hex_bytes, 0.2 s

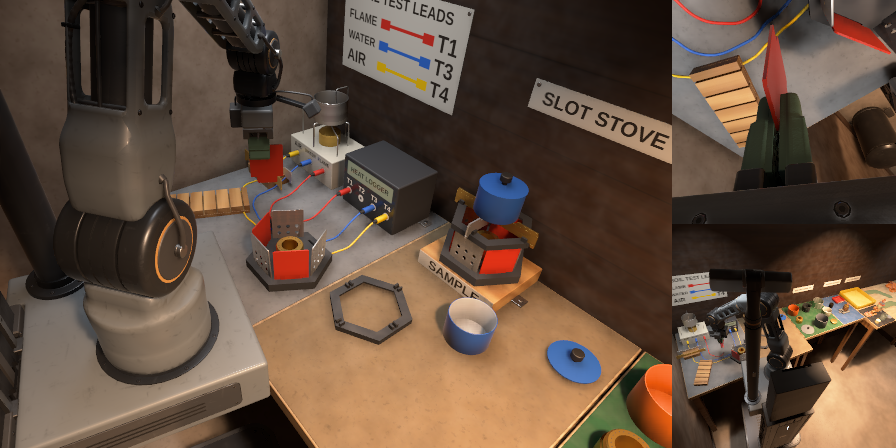R -129 427 764, -1 100 -1, 15 0 -99, 1. Base. Camera 1485, 3 62 79, 100 -4 0

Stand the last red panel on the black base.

9908B07F17F9810BA9FFE800800800
